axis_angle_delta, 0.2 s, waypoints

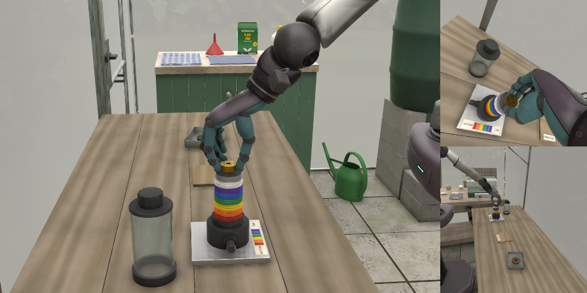R 520 204 165, -1 0 -100, 100 2 -1, 22, tips 16 28 124, 21 65 126, 4 63 125, -12 58 122, -28 60 110. Base. Camera 424 1017 499, 13 -93 -35, -99 -13 0

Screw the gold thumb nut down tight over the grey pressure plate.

position: 0.2 0.0 0.0; rotation: -0.01 0.00 -1.00 53.6; gripper: 0.7; thumb: 0.2 1.2 -0.3; index: -0.1 -0.8 -0.2; middle: 0.0 -0.2 -0.1; ring: 0.0 0.0 0.0; little: 0.0 0.1 0.0
base: 0.0 0.0 0.0
